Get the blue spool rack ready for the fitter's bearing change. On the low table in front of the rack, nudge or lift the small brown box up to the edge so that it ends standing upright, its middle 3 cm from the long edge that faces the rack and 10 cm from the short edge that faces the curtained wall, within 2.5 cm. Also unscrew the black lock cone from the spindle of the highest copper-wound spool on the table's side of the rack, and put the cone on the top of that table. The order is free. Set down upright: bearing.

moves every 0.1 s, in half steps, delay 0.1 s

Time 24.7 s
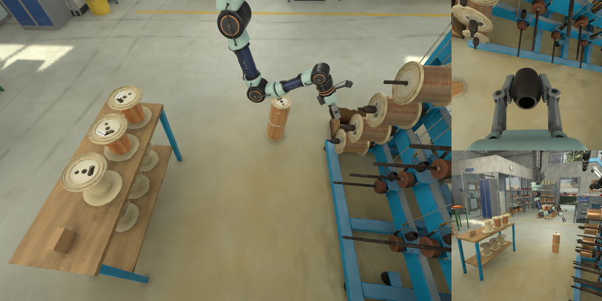C556 R626706441549585480499478403043e535696477

R493500497511514502500
R498498500
hold
hold
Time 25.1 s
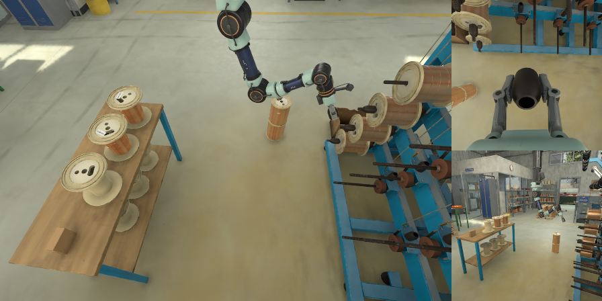C556 R624706441546587482490484402043e536695476

hold
B502498496
B504495490
B508490482
B511486473
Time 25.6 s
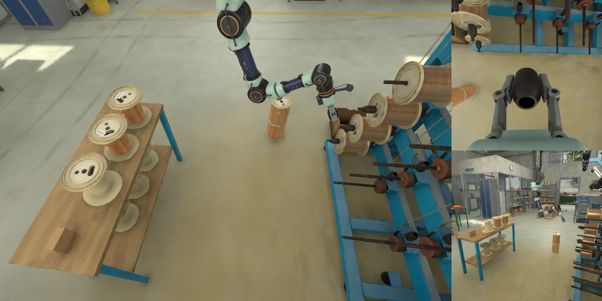C556 R624706439546587481489484402043e536695474

B514482465
B517478459
B519474453
B522470446
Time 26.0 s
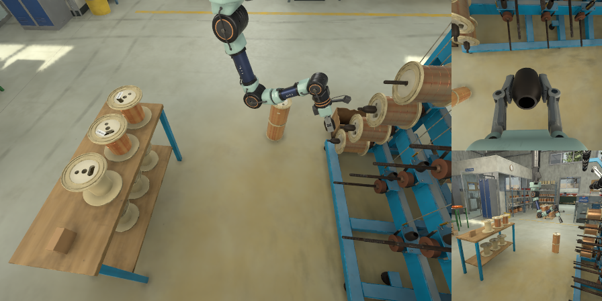C556 R614706420544587477480484403043e530695463

B524466439
B526463433
B528461429
B529459426
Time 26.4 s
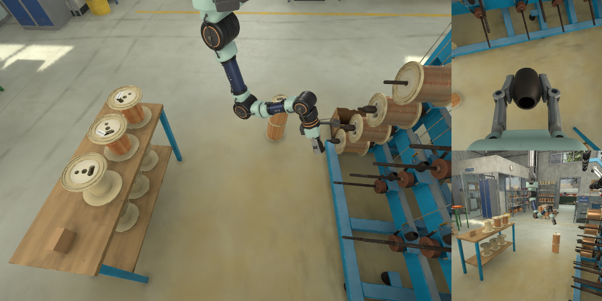C556 R591706387539587469463484408043e516695445

B531456421
B531454419
B532454417
B533452414
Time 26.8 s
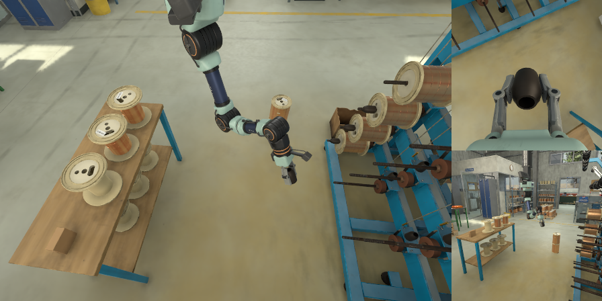C556 R554706352532587461444484419043e494695426

B533453415
B532452415
B532453416
B532453416
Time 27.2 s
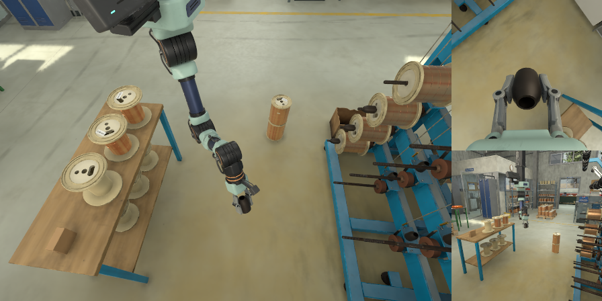C556 R504706325521587455425484436043e465695411

B531455420
B530457423
B529459426
B528461429
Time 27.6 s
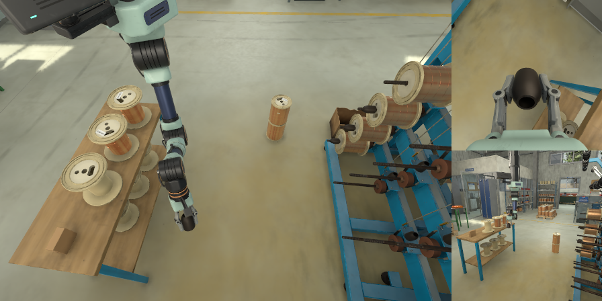C556 R452706311510587451412485455043e435695404

B525464435
B523467440
B521471447
B519475453
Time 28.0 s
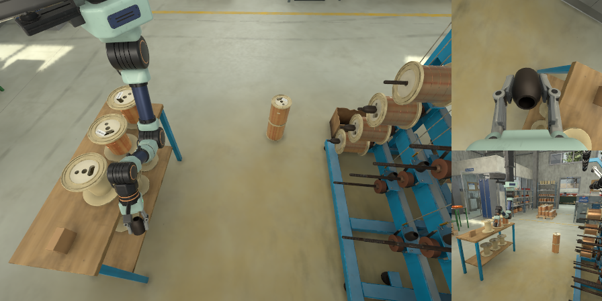C556 R413706309501587450405484472043e409695404

B517478459
B514482467
B510487475
B507491482
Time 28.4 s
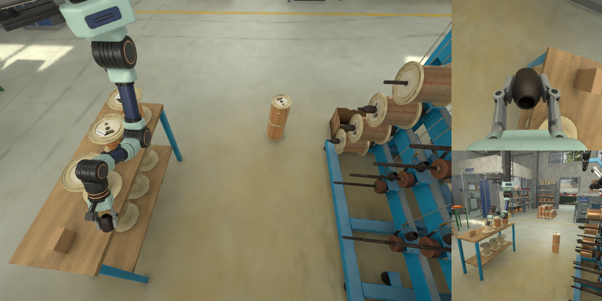C556 R380706313493587451402484485043e393695406

B504495490
hold
hold
hold
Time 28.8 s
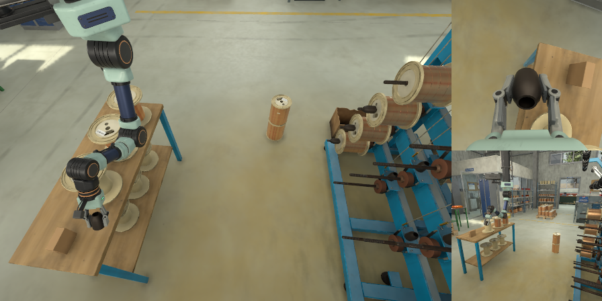C556 R373706314492587451402484489043e389695407

hold
hold
R488504502
R475508506502502500500
